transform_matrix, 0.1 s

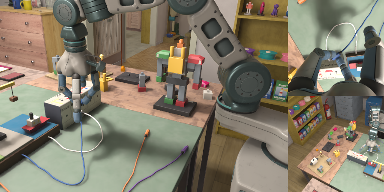R 629 196 124, 5 -7 -100, 73 69 -1, 6, tips 0 -12 157, 103 0 152, 0 13 157, -104 0 152. Base. Camera 74 662 460, 52 -75 -41, -81 -58 3
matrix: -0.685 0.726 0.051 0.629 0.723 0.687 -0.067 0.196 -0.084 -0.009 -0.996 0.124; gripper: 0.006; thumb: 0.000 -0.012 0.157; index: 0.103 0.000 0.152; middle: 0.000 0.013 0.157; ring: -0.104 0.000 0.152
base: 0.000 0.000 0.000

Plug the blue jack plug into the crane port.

matrix: -0.789 0.610 0.070 0.655 0.607 0.792 -0.057 0.213 -0.090 -0.003 -0.996 0.123; gripper: 0.000; thumb: 0.000 -0.009 0.155; index: 0.104 0.000 0.152; middle: 0.000 0.007 0.153; ring: -0.103 0.000 0.152
